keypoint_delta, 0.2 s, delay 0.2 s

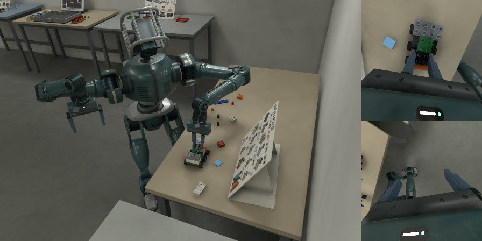R -443 691 982, 0 100 0, -94 0 -35, 110. L 18 917 1082, -10 97 -24, -92 0 39, 30. Base. Camera 996, -4 58 82, 100 7 0

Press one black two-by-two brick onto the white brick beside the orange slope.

L500504500528500488472500512
